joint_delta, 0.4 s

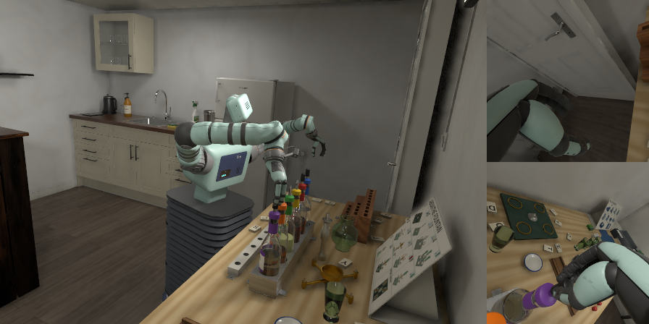R joints 129 72 -105 79 -128 100 -136, 626 -362 1112, 0 0 -100, 70 -71 0, 8, tips 13 29 104, 18 47 105, 3 51 105. L joints -50 94 88 128 135 -144 149, 328 478 1073, 0 0 -100, -37 -93 0, 44, tips 13 -11 105, 18 -68 105, 3 -68 106. Torso joints 178. Base. Camera 1090 -1103 1448, -61 75 -25, 76 64 6

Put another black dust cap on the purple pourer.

R499500500500501499500505t500497500i500503500m500504500 L500500500500500500500501t500500500i500500500m500500500 B500500500
